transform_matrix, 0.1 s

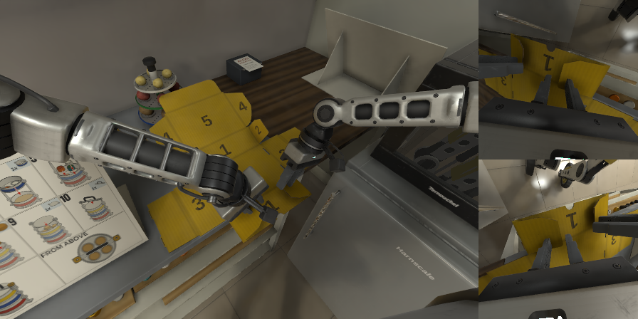R 406 -190 40, -18 38 -91, -39 82 42, 28. L 359 -93 40, 18 -38 -91, -39 82 -42, 28. Base. Head -10 50. Camera 116 -13 514, 63 -11 -77, -17 -98 0
right matrix: -0.904 -0.388 -0.181 0.406 -0.428 0.818 0.384 -0.190 -0.001 0.425 -0.905 0.040; gripper: 0.028
left matrix: -0.902 -0.391 0.182 0.359 -0.431 0.817 -0.383 -0.093 0.001 -0.424 -0.906 0.040; gripper: 0.028
base: 0.000 0.000 0.000
head: -0.176 0.874

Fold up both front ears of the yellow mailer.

right matrix: -0.904 -0.388 -0.180 0.405 -0.428 0.818 0.384 -0.189 -0.002 0.424 -0.906 0.030
left matrix: -0.902 -0.391 0.183 0.360 -0.431 0.817 -0.383 -0.094 0.000 -0.425 -0.905 0.029
